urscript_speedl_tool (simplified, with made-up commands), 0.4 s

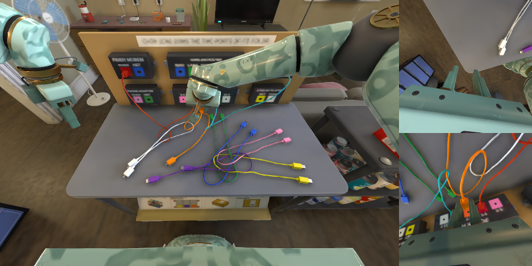R 11 375 431, -1 87 50, -99 -6 10, 16. L -379 295 285, -13 98 -16, 80 1 -61, 34. Base. Head 0 51. Camera 478, 0 78 63, 100 0 0

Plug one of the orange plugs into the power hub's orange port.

right: speedl(in_tool([-0.057, -0.031, 0.094, 0.02, -0.05, -0.22]), a=5)
right: rq_move(255)
left: speedl(in_tool([0.000, 0.000, 0.000, 0.00, 0.00, 0.00]), a=5)
left: rq_move(176)
set_base([0.000, 0.000, 0.000])
set_head([0.00, 0.00])
